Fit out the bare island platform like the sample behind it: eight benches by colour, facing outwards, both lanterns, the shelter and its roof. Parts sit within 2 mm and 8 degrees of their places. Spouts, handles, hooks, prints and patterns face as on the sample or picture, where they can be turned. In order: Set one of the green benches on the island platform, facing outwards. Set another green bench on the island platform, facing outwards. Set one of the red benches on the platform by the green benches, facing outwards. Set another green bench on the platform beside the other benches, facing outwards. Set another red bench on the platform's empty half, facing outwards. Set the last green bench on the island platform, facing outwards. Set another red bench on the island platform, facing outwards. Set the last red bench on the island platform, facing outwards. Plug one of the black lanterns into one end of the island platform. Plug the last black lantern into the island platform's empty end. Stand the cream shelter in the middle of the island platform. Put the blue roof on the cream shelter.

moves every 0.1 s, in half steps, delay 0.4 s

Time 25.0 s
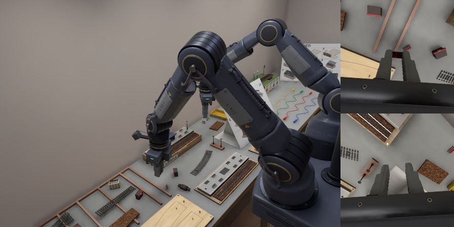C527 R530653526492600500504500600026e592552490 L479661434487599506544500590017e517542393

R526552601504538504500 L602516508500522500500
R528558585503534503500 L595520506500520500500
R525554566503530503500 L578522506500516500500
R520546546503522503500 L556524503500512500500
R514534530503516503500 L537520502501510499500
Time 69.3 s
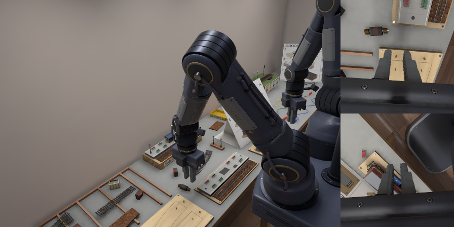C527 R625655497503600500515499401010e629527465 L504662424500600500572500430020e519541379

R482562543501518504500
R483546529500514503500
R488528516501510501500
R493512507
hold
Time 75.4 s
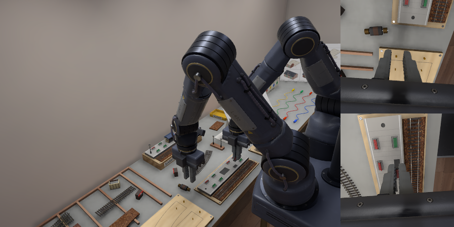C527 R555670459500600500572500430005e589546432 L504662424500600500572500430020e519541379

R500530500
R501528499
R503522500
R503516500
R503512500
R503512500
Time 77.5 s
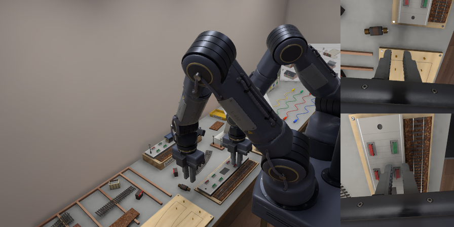C527 R555679459501600500572500430015e583551435 L504662424500600500572500430020e519541379

R519450515500496500500 L524496551
R535442533500490500506 L532494568
R552446552500484500500 L538494584
R564456566500480500500 L540496593
R571466570500476500500 L539496594
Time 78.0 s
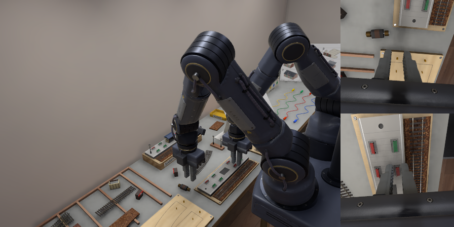C527 R555676459500600500572500430013e585549434 L505662426500600500572500430020e519541381

R573472572500472500500 L540496593
R575476575500470500500 L543496596
R577478576500472500500 L543498596
R575482575501472499500 L540498593
R574486573501472499500 L540500593
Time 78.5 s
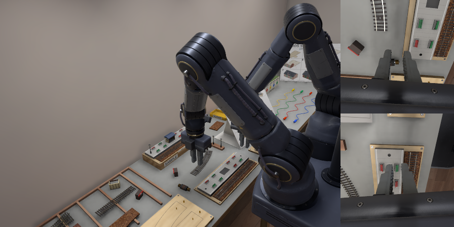C527 R568664472500600500581500441014e597538445 L514661447500600499572499430020e516544395

R577488573501470499500 L542500594
R574490573500472500500 L540502593
R577494576500472500500 L540504596
R574498573501472499500 L539506591
R569502567501474499500 L537510583
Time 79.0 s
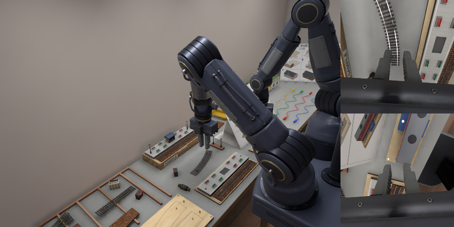C527 R587659492500600500594500465019e611532462 L524661472500600499572500430020e518550415

R559508560501476499500 L532514571
R544514543501482499500 L523518552
R528516528501486499500 L514518533
R514512512 L505512514
hold
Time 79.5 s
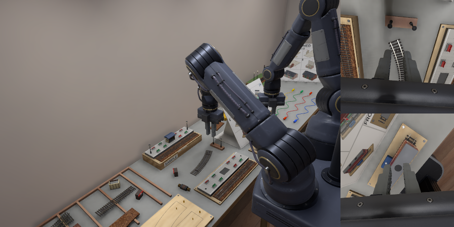C527 R606658511500600500599500489019e625531477 L535663496500600499572499430020e523559433

hold
L500498497
hold
hold
R499498496
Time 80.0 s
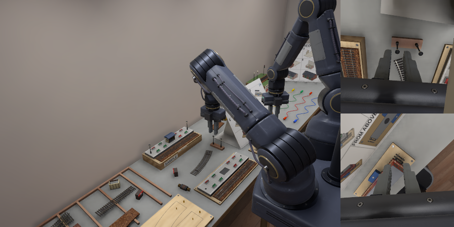C527 R613661518500600500600500499019e626533484 L538666505500600499572500430020e526564440

R497498494 L499500496
hold
hold
hold
L500518497
L502538496
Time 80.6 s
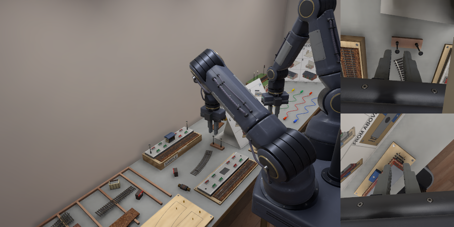C527 R612661518501600500600499499019e626533483 L538666504500600499572500430020e526564440

L502546496
L500540497
L500528497
L500518497
L501508499
hold
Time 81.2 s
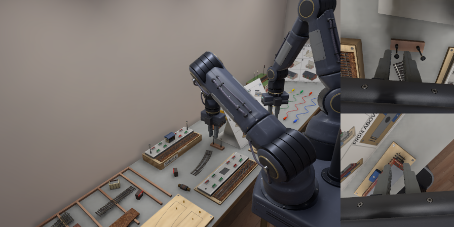C527 R612661518501600500600499499019e626533483 L538672504500600499572500430020e525567442

hold
L500498497
L500498497500500500488
hold
hold
hold
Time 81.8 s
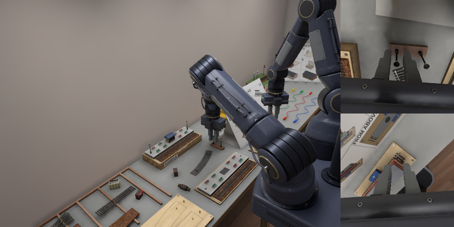C527 R612661518501600500600499499019e626533483 L538677504500600500572500430020e525570444

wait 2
R497498497 L500496497503500500497
R488498492500504500500 L500480497
R473494484500508500500 L500460497500500500500
R455492474500514500500 L499436496
R441488464501520501500 L496418487
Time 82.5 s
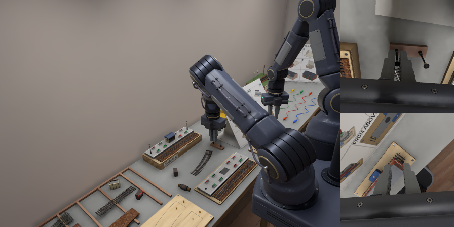C527 R612661518501600500600499499019e626533483 L538677504500600499572500430007e525570444

R430488458501524501500 L494404473500500500508e491448449
R426486456500526500500 L490402456
R426488456500524500500 L484418437
R423488453499524501500 L482434420
R426490454499526501500 L478456407
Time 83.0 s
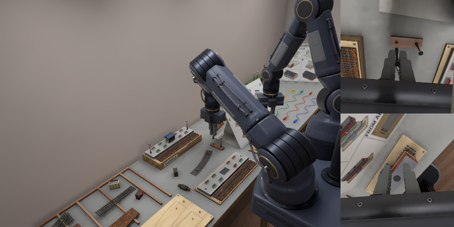C527 R604660513500600500599500490019e621532479 L537666503500600500572500430006e525563439

R425492455500526500500 L476472398
R425496455501526501500 L474492394
R423498456501524501500 L474504394
R421504460499524501500e446524455 L474516394
R418512469499526501500e440532463 L474522394
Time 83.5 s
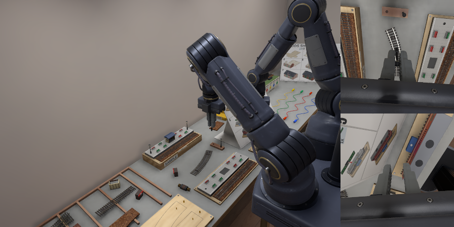C527 R586657503500600500595500470019e610533467 L534647489500600500572500430007e523548419

R420524486500526500500 L476530398
R422532503500526500500 L476536401
R434532516500522503500 L477542405
R445528523500518503500 L478546407
R462522521501514501500 L482548417
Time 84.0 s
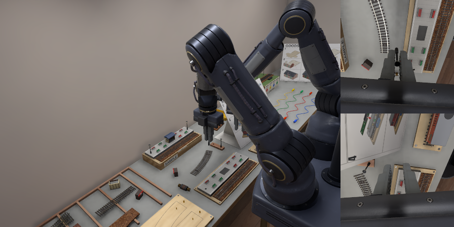C527 R566657492501600500586499449019e596538455 L527647462500600500572500430007e522540398

R474516516500510500500 L485546430
R490506509 L491538454
R498502504500502503500 L497530473
L501516489
hold
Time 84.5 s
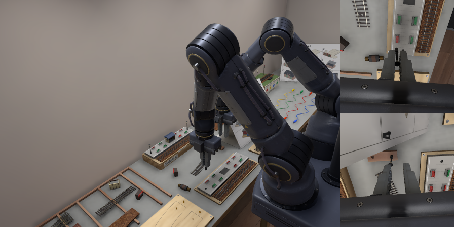C527 R548665495501600500574500433019e582549455 L521658437500600500572500430007e522539386

R503498500500500500500
L501498501
hold
hold
hold
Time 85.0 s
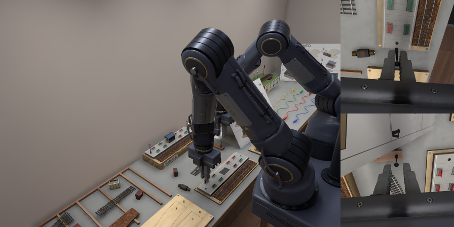C527 R546667496500600500572500430019e581550456 L519666428500600500572500430007e520540387

R504498502 L504500502
hold
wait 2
R500516500 L501512499
R500532500 L503524497
R500540500 L503530497
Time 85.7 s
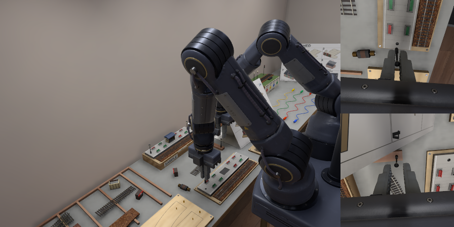C527 R546666496500600500572500430019e581550456 L519666428500600500572500430007e520540387

R500536500 L501528499
R501528499 L501522499
R501520499 L503516500
R501514499 L503512500
R503508500 L503512500
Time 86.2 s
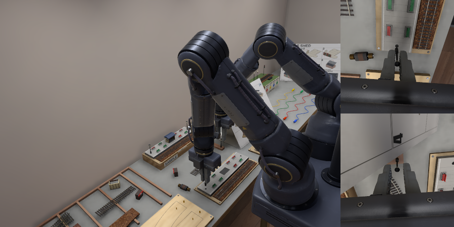C527 R546672497500600500572500430019e578553458 L519670428500600500571500430007e517542391

hold
R503500500
hold
hold
L503498500
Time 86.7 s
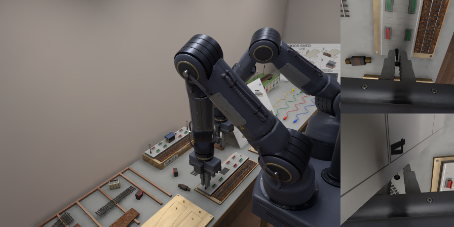C527 R545677496500600500572500430019e576556459 L519675428500600500572500430007e515545396

hold
hold
hold
R503498500500500500488 L501498499500500500512
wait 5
R501490499500500500497 L503494500
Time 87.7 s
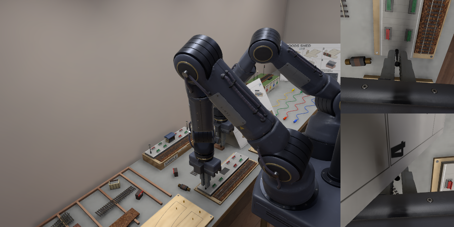C527 R546677497500600500572500430008e576556459 L519675428500600500572500430007e515545396

R503470497 L503484500
R509448489 L501468499
R524434473 L501448499
R539434454 L489442502500496500500
R551452438500500500508 L461456508500484500500
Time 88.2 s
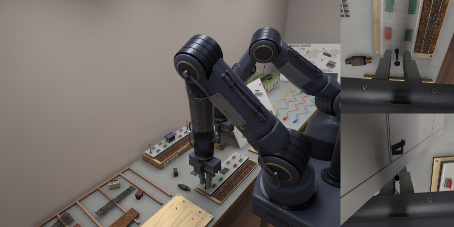C527 R545676496500600500572500430006e576556459 L519674428500600500572500430019e515545395

R558474429 L437472514500472500515
R559494425 L423486516500456500500
R556510431 L420492516500446500500
R541522450 L419496514500436500500
R524524473 L420496516501432501500
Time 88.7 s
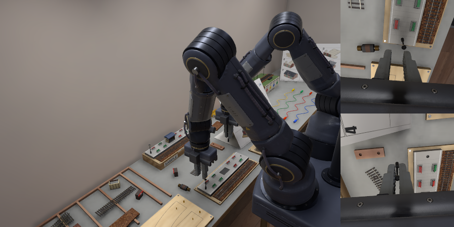C527 R554662486500600500572500430006e587545450 L514663429500600500576500436019e520540385

R512514489 L420498516500432503500
L423500516499434501500
L421500514500432500500
L419502514501430501500
L420502516501432501500
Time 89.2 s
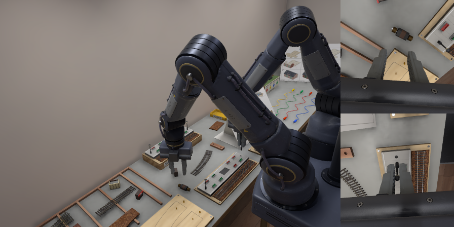C527 R564666473500600500572500430007e593541444 L492662433500600500598500483034e516543386

L426502516500434500500
L421504514500432500500
L420506516499432501500
L420506516500432503500
L423506516501434501500
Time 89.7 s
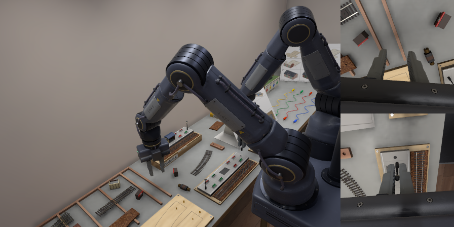C527 R564666473500600500572500430007e593541444 L472662437500600500591499542034e510549393

L423508513501432501500
L423510513500432500500
L423512516499432501500
L427514515499436501500
L434516513501442501500
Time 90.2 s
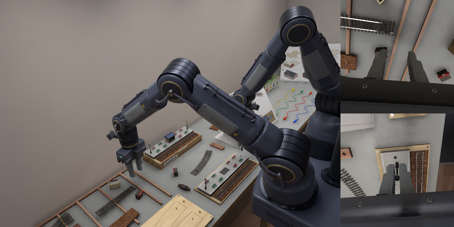C527 R564666473500600500572500430007e593541444 L451664441501600500551499586034e503559402

L447518510501450501500
L466518507500464503500
L483514505500476503500
L494506503
hold
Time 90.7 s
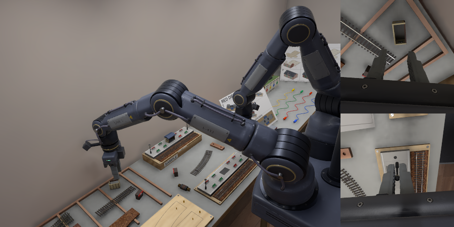C527 R564666473500600500572500430007e593541444 L432668444501600500496500600034e496576410

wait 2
L501496499500500500500
L501498499
R500510500 L503510500
R497524503 L503522500
R498532504 L500530500
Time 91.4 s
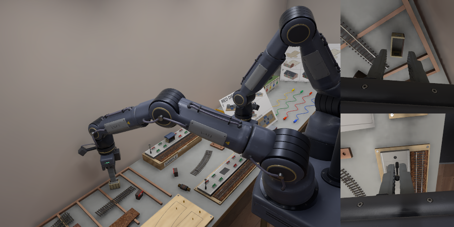C527 R564666473500600500572500430007e593541444 L428671445500600500482500598034e493583413

R500532503 L500528500
R501526501 L503524500
R503518500 L503514500
R503514500 L503510500
R503512500 L503506500
